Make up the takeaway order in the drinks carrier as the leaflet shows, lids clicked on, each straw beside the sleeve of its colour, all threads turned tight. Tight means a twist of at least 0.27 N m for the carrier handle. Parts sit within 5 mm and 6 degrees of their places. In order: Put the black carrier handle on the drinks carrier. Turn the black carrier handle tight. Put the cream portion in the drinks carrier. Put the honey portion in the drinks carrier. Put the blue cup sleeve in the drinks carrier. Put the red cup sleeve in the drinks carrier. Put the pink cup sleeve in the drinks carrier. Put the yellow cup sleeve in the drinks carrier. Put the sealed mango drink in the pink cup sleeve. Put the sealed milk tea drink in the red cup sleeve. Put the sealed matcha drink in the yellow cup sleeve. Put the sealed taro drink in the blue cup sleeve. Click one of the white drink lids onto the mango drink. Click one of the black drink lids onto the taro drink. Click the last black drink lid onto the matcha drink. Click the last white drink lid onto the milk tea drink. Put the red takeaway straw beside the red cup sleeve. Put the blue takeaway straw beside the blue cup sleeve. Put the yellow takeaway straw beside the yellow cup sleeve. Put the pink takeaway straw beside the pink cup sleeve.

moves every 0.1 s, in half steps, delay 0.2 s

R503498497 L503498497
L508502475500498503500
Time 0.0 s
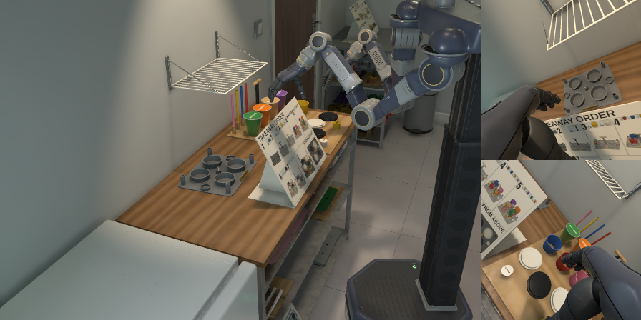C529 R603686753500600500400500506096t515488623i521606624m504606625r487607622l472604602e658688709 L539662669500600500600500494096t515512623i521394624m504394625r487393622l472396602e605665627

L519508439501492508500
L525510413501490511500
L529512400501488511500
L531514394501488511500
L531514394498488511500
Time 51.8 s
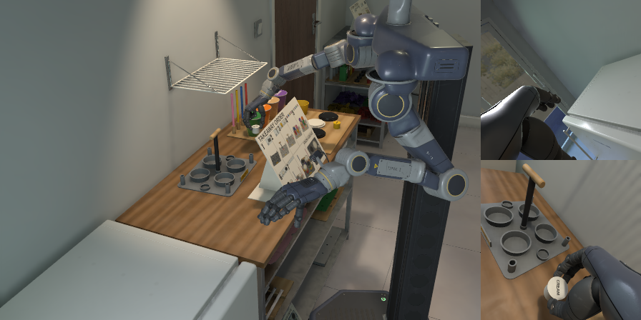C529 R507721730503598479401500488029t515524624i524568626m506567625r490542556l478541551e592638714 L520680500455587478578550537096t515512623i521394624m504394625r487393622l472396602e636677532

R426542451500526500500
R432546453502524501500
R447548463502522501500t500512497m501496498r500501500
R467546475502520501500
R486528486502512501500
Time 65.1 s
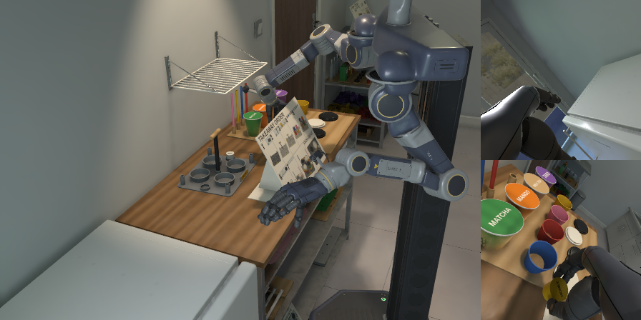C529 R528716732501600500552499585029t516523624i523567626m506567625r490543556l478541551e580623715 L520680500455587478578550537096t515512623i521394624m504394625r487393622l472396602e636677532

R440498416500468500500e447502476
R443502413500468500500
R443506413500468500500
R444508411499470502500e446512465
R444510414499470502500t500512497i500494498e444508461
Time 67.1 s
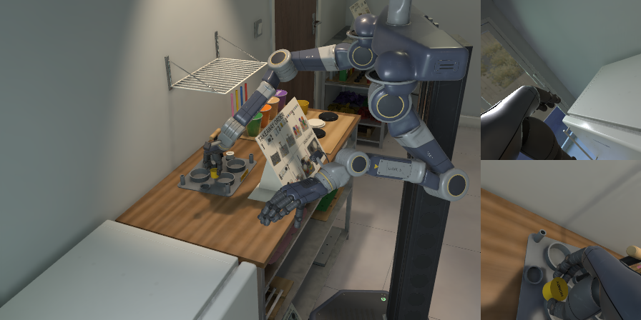C529 R466730653501600500430501571028t515524624i524567625m506567625r490543556l478541551e536634674 L520680500455587479578550537096t515512623i521394624m504394625r487393622l472396602e636676532

R471514504500464503500
R475518508499464502500
R479520509499466502500
R488522508500470500500t502511498m500495498
R495522506500476500500
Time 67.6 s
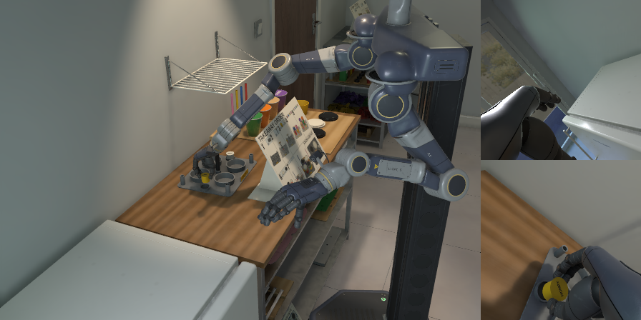C529 R457734654500600500410500543028t515524624i524567625m506567625r490543556l478541551e537637674 L520680500455587479578550537096t515512623i521394624m504394625r487393622l472396602e636677532

R497512503499486502500
hold
hold
hold
hold
hold
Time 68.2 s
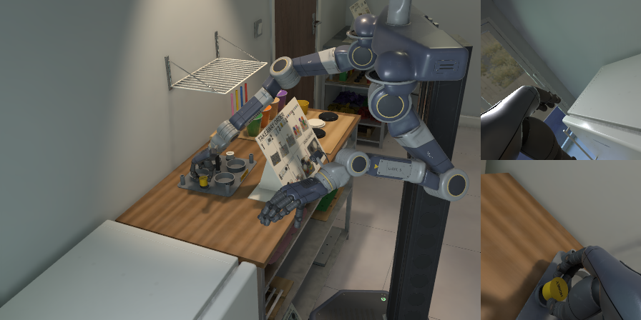C529 R455738655500600500404500529029t516523624i524567625m506567625r490543556l478541551e538641674 L520680500455587479578550537096t515512623i521394624m504394625r487393622l472396602e636677532

R504498501
hold
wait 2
R504502498
R505506497e496500492
R505514497
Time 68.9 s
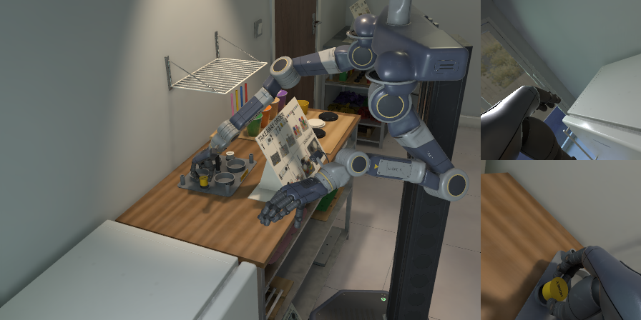C529 R455738655500600500404500529029t516523624i524567625m506567625r490543556l478541551e539641674 L520680500455587479578550537096t515512623i521394624m504394625r487393622l472396602e636677532

R504516498
R504514498
R503510500
hold
hold
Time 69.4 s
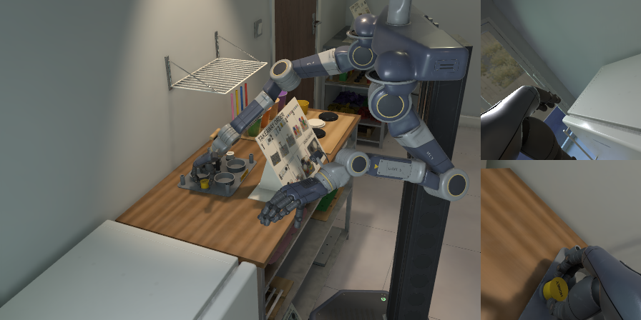C529 R456742654500600500404500529029t516523624i524567625m506567625r490543556l478541551e538642672 L520680500455587479578550537096t515512623i521394624m504394625r487393622l472396602e636676532

hold
Rt500506499i499497500m500498499
Rt501500500i500499500m500499500
Rt500498500i500501500m500501500
Rt500497500i500503500m500503500
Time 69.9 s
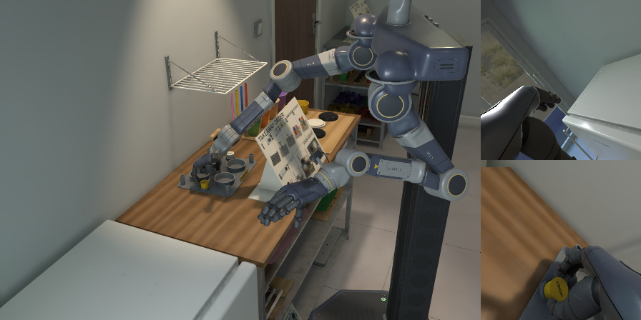C529 R456743654500600500404500529029t516523624i524568626m506568625r490543556l478541551e538643672 L520680500455587479578550537096t515512623i521394624m504394625r487393622l472396602e636676532

Rt500497500i500504500m500504500
Rt500493500i500509500m500509500r500499502l500499501
Rt499485500i500516500m500516500r501496503l501497503
Rt499479500i500522500m500522500r500499505l501498505
Rt500478500i499525499m500526500r500499504
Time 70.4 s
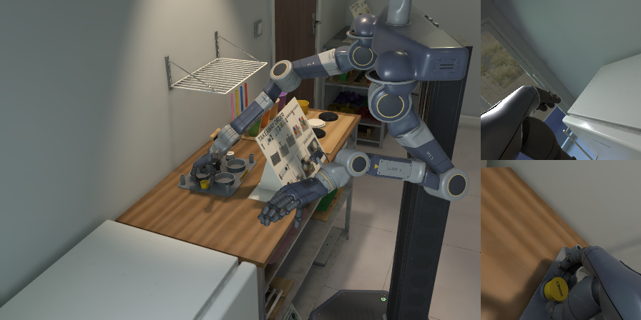C529 R456743654500600500404500529043t516517624i524575626m506575625r490542557l478541551e538643672 L520680500455587479578550537096t515512623i521394624m504394625r487393622l472396602e636676532

Rt500484500i499516500m500519500r500500506
Rt500490499r500499505l500501503
Ri500503500
Rr500500502l500500502
Rl500500501
